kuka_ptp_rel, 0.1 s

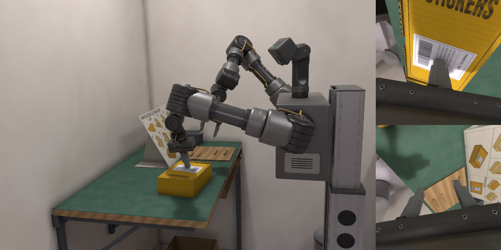R joints 141 13 -121 129 -70 16 114, 455 -202 192, 31 -29 -91, 93 -11 35, 60. L joints 108 6 -106 87 -66 30 80, 506 4 89, -17 -19 -97, 98 -11 -15, 0. Torso joints 655. Base. Camera 98 1395 553, 27 -94 -20, -96 -27 -4

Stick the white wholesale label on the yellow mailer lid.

R: PTP_REL {A1 0.12, A2 0.52, A3 -0.46, A4 -0.90, A5 -0.04, A6 0.79, A7 -1.25}
L: PTP_REL {A1 -0.17, A2 -0.02, A3 -0.14, A4 -0.22, A5 0.11, A6 -0.03, A7 -0.21}
L: GRIP(0.2)
